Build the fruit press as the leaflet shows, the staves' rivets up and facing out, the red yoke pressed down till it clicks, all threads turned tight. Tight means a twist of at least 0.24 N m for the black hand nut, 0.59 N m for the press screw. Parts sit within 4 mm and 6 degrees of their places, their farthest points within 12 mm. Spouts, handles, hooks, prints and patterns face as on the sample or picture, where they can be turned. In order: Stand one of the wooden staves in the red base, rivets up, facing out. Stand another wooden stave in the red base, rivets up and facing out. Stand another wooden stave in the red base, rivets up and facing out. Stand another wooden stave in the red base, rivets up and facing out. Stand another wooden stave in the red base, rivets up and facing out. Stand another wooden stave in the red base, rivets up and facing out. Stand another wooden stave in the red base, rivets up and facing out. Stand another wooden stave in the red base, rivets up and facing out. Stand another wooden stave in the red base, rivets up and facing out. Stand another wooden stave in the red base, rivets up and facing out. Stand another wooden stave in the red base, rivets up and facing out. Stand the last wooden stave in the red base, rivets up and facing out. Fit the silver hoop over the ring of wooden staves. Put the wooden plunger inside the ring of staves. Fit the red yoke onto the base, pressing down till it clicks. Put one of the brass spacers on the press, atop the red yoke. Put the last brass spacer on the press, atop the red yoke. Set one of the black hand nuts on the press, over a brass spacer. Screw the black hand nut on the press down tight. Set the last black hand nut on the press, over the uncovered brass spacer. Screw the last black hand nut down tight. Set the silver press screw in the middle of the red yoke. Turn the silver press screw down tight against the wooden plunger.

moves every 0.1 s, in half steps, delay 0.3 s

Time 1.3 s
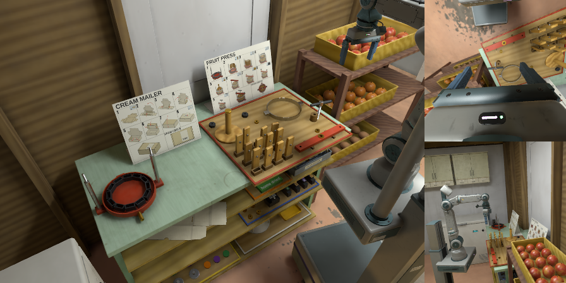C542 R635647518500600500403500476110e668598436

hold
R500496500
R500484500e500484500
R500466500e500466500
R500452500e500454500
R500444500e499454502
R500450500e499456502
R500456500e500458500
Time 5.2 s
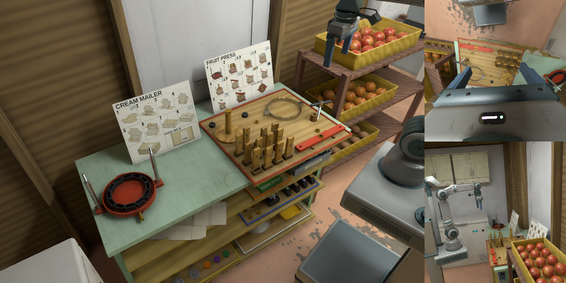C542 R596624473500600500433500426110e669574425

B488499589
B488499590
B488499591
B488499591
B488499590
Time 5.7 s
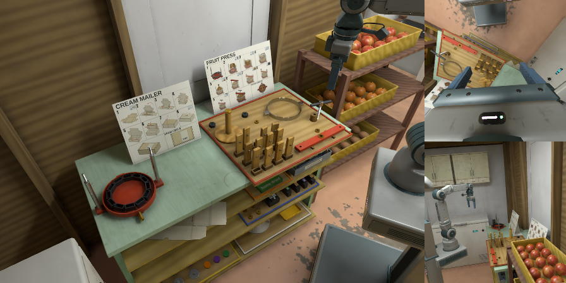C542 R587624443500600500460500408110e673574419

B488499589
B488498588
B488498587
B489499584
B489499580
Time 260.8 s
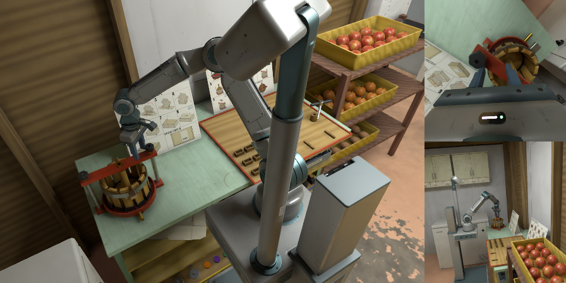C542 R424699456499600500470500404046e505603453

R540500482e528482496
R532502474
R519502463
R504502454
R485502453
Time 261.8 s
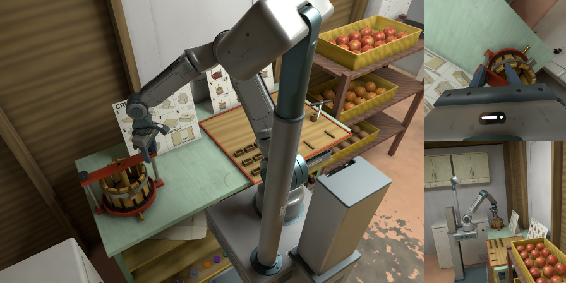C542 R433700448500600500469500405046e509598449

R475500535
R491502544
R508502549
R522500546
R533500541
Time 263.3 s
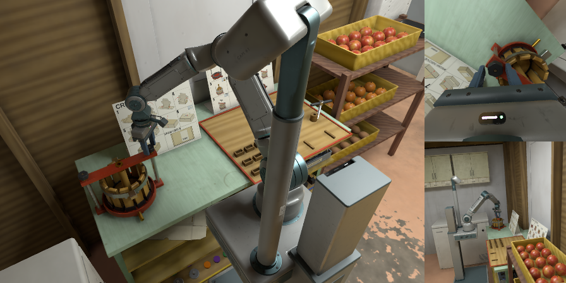C542 R432700460500600500470500405046e511601454

R502500501500500500460
R502500501500500500460
R500500500500500500490
R500500500500500500490
R500500500500500500490
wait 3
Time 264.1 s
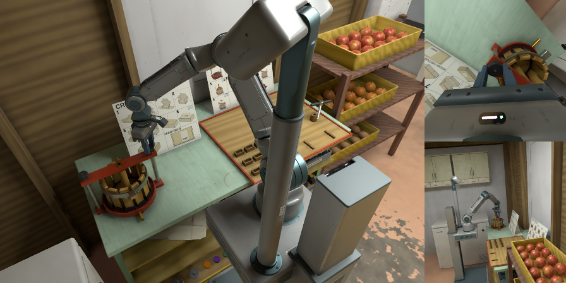C542 R432701460500600500470500405033e510601454

hold
R500500500500532500500
R500500500500562500500
R500500500500578500500
R500500500500500500500
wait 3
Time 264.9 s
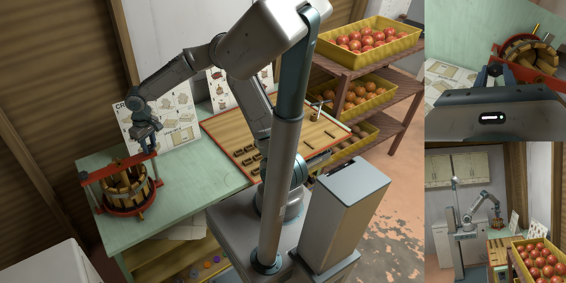C542 R432701460500600500445500417033e509599451

hold
hold
R500500500500502500500
R500500500500508500512
hold
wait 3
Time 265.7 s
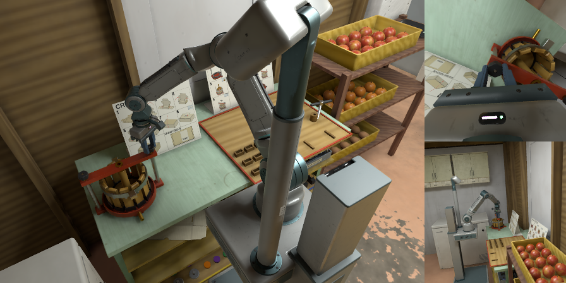C542 R432701460500600500449500414043e509599451

hold
R500492500
R502482501
R509462506500504500500
R520450510500508500500
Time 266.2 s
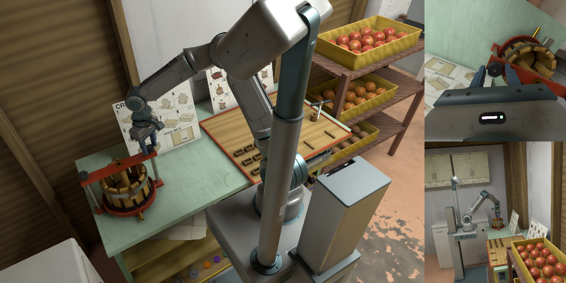C542 R432700460500600500448500415044e509599451

R545452522502514501500e546470486
R569470532502522501500
R593492546502532501500
R606508554502536501494
R613518557502538501500
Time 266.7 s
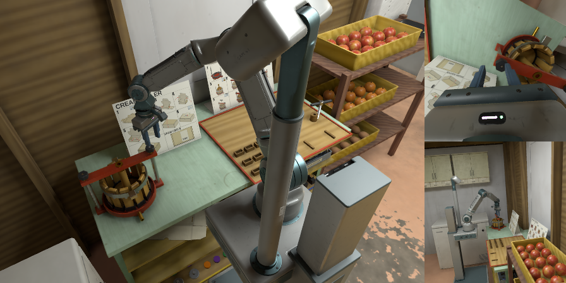C542 R438691464499600501442501419044e515594448

R615520557501538503500
R615518557501538503500
R613518557502538501500e550488488
R613518557503538499500
R612518558502538501500
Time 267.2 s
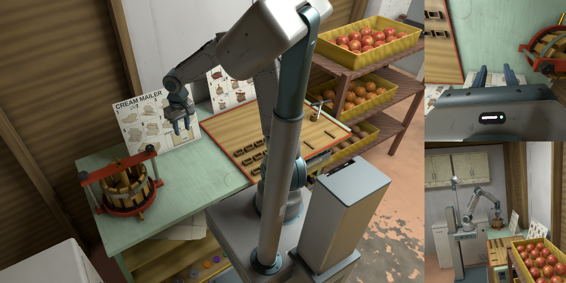C542 R466693478498600503419500442038e531586442

R613518557502538501500
R615518557503538499500
R615518557503540499500
R612518558503540499500
R612518558503538499500e538508518
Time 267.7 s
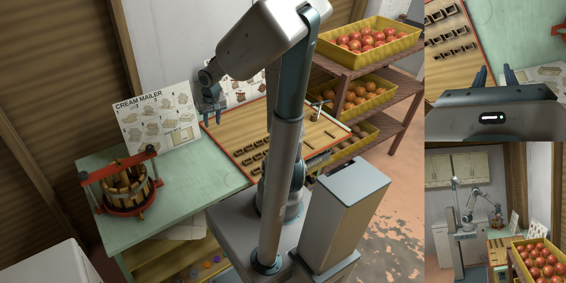C542 R499699494499600505403500476038e544584440

R612518558504538500500
R615518557504538500500
R613518557503538499500
R612516558503538499500
R615518557503538499500
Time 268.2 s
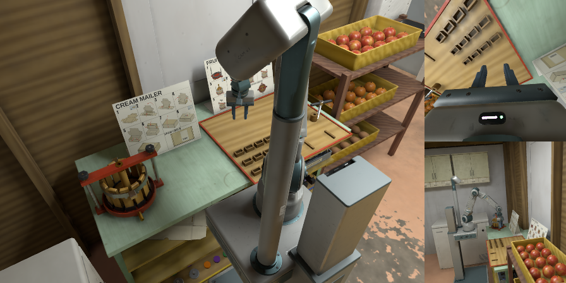C542 R529704509501600508401500511038e554586444

R615518557503538499500e541528532
R613518557503538499500e543532533
R615518557503538499500e540534534
R613518557503538497500e537536537
R613516557503538497500
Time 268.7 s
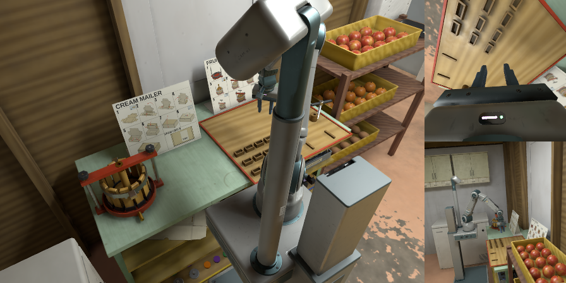C542 R559708524505600508410500544038e564593452

R615518557503538497500
R615518557503538497500
R615518557503538497500
R615518557503538497500
R615518557503538497500
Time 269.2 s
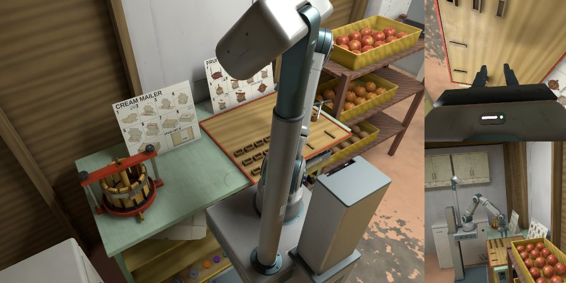C542 R589713539509599508430501572038e573604462

R613518557501538498500e543586543
R609516555501536498500e544596540
R595516547503532497500
R575512539503526497500
R546506525501516498500
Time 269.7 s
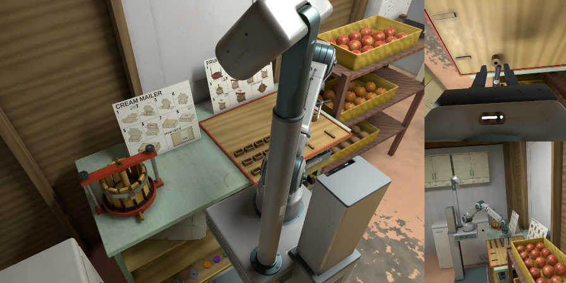C542 R618718553513599505459501591038e584625474

R523504512501508498500
hold
hold
R499498502
hold
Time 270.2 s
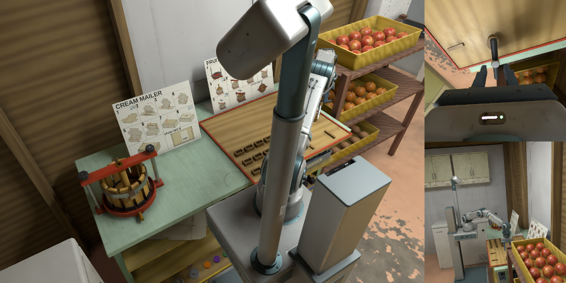C542 R630720559515599504472501596038e587638478

R500500500
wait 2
R500506500
R500514500500502500500
R498528499
R498538499502502501500
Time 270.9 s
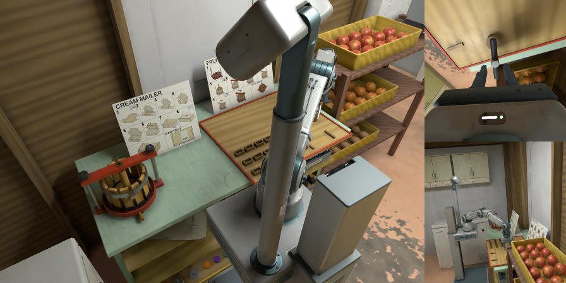C542 R630720559515599504471500596038e587638478

R498534499
R500520500
hold
hold
R500500500500500500462
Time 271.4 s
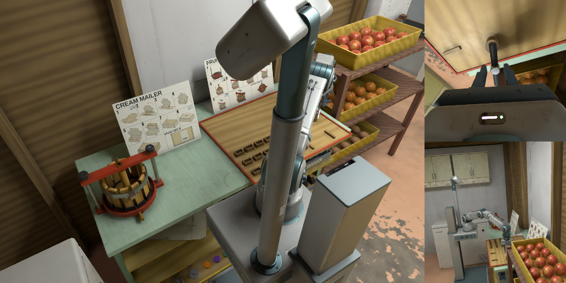C542 R629727559515599505473500596038e587641479

hold
hold
hold
hold
hold
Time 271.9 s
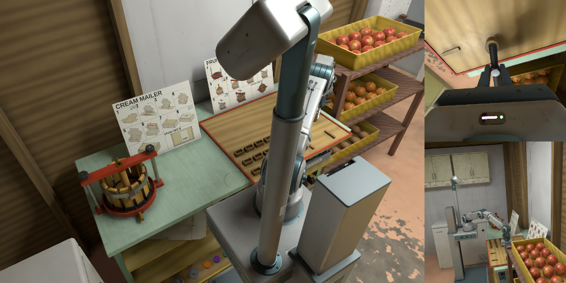C542 R629728559515599505473500596019e587641479

R500490500
R500478500
R498448499
R493422495500498500500
R473408487500486500500
R450414475500474500500
R419434461500458500500
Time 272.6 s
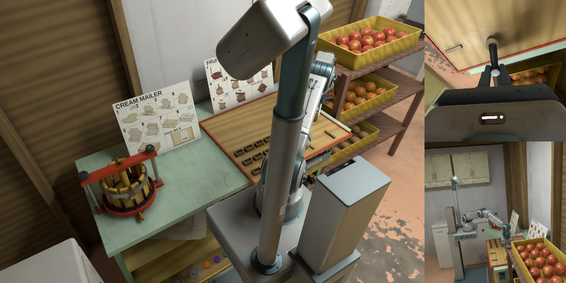C542 R629718559515599505472500596019e586636478

R396456449500446500500e471390439
R381472441498438499500
R378476440498436499500
R376478439497436501500
R377478437497436501500
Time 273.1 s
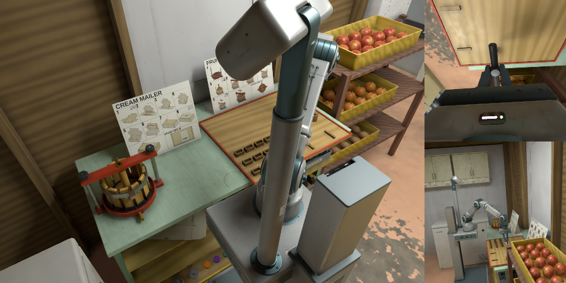C542 R608703548513599511438500578019e579609464

R378478438499436502500e477444441
R377478437499436502500e478452443
R377478437497436501500e476458447
R376478439498434499500
R376478439500434500500
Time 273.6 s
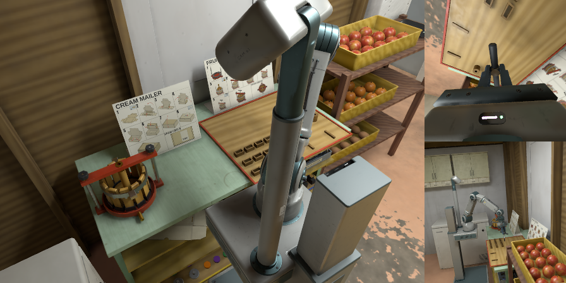C542 R575697533505599516405500531019e571592448

R376476439499436502500
R377476437497436501500
R376478439497436501500
R376478439497436501500e479484472
R377478437499434502500e483488478
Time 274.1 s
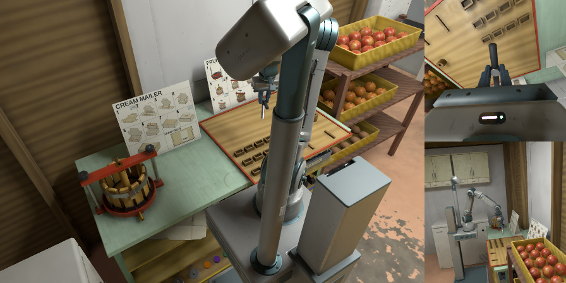C542 R543691517496599516404501473019e563583436

R378478438499434502500
R378476438499436502500
R377476437498436499500
R377476437498436499500
R377478437499436502500e485506520
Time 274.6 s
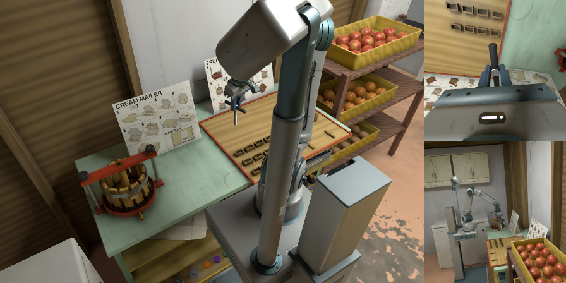C542 R511685500488599510435500424019e556580430

R378478438499436502500
R380476439499436502500
R377476437499434502500
R377476437499434502500
R379476436499436502500
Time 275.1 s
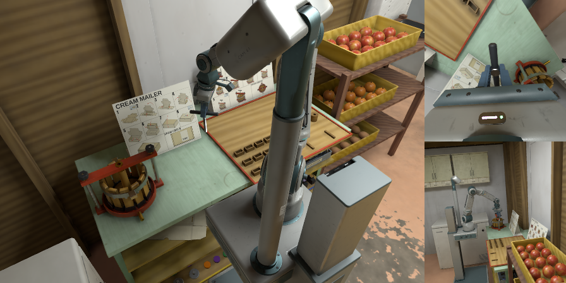C542 R479679484485599502487500401019e551581435

R381476437499436502500e443538561
R381478437500436500500e431544563
R380480439500436500500
R379484436499436502500
R377486435499434502500
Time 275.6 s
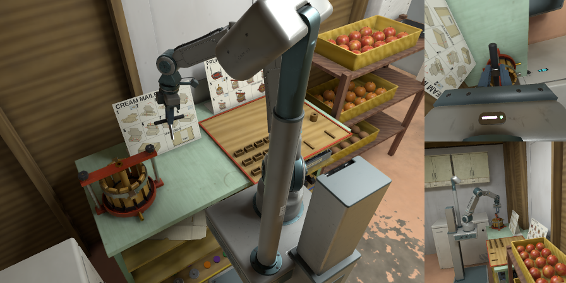C542 R451674468486599493540500408019e541587447

R381490437499436502500
R386498441499440502500
R397508445499444502500
R424524458502458501500
R450536473502474501500
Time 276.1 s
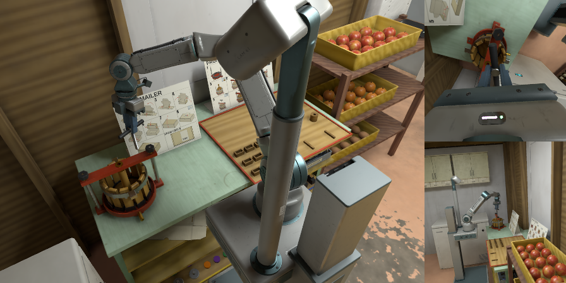C542 R416671451492599486586499450019e509605457

R477532488499488502500e474530507
R493522497499496502500
hold
R503502499
hold
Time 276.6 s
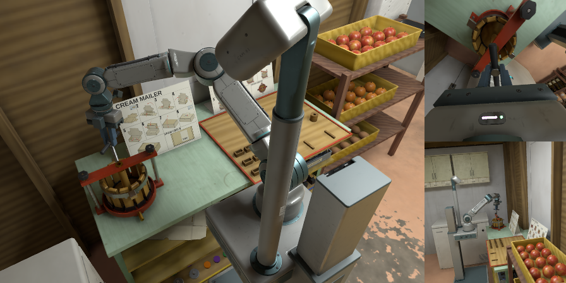C542 R404678444496599484596500470019e495614456

hold
hold
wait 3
R502500501499500497500
R501502503
R499506502
